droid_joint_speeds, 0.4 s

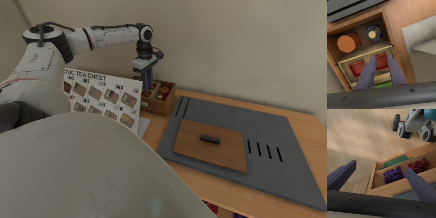R joints 14 99 24 131 -57 111 -132, 250 -351 302, 0 0 -100, 0 100 0, 128. L joints 111 76 -115 80 95 -87 112, 438 545 135, 0 1 -100, -94 -33 0, 30. Torso joints 359. Base. Head 49 44. Camera 124 62 532, 47 54 -69, 75 -66 0

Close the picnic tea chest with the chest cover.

[0.00, -0.01, 0.00, 0.00, -0.01, 0.00, 0.00, 0.00, 0.09, -0.08, -0.08, 0.23, 0.03, 0.00, -0.41, 0.77, 0.002, 0.000, 0.000, 0.000, 0.00, 0.00]
